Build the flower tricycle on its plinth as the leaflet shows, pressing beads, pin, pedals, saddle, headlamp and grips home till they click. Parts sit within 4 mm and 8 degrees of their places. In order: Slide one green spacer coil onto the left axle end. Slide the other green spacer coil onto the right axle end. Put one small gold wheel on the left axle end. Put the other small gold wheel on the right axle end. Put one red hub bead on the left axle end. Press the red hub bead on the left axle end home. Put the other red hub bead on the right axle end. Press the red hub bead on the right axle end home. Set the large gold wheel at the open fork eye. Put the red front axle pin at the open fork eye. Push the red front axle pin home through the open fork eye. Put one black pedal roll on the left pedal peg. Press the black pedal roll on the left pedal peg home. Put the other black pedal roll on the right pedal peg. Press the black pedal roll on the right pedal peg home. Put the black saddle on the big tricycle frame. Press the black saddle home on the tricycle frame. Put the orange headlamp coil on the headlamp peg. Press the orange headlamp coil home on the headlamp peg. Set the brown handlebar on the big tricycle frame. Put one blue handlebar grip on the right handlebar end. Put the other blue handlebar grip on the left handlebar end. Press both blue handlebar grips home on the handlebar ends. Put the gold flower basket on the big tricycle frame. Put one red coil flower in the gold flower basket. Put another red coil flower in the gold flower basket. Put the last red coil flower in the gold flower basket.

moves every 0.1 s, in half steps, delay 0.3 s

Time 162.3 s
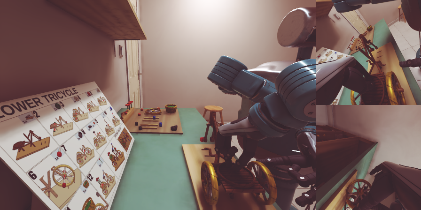C515 R569565319409541502498500400072t515488623i515606623m506544574e556509371 L545559325500600501548501412000t515463624i516444626m506456574e622529302

hold
hold
R497492507500502500500t500505501i500488502e491502505
R494482517502504496500t500510501i500482502e479502512 Lt500500501
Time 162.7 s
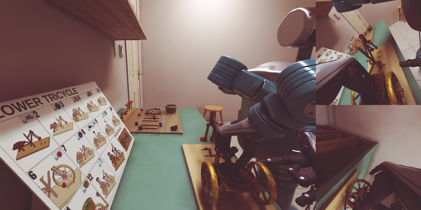C515 R569565319409541501498500400072t515488623i515606623m506544574e556509371 L545559325500600501548501412000t515463624i516444625m506456574e622529302

R489462534502508492500t500512501i500483501e463506523
R483446547502510490500t500513500i500487500e458480534
R476432562504512486500t500512500i500487500e466438546
R473422569505516485500t500512500i500487500e475400559
